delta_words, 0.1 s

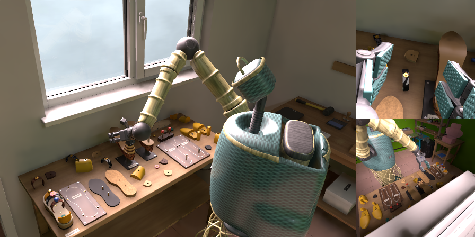R -250 897 1299, -59 55 59, 75 11 65, 67. Base. Camera 1151, 4 51 86, 100 -7 0

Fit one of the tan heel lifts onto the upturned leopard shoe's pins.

R left 39 down 25 away 37 tipnear 5 cw 1 tipright 6 B500500500
